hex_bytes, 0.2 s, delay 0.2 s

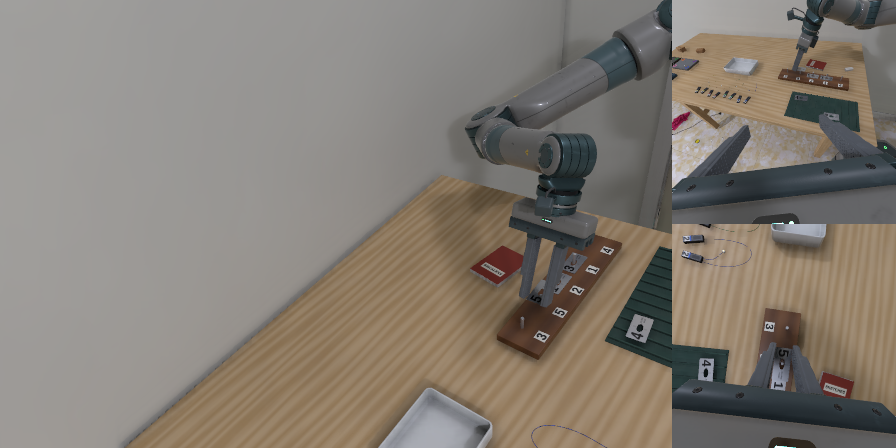R 243 687 669, -21 95 -21, -72 0 70, 29. L 614 514 436, -69 66 29, 34 -4 94, 128. Camera 1550, -10 57 82, 98 18 0

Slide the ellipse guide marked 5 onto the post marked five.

7CC7FE88B80480D802C948008007FF800800800000
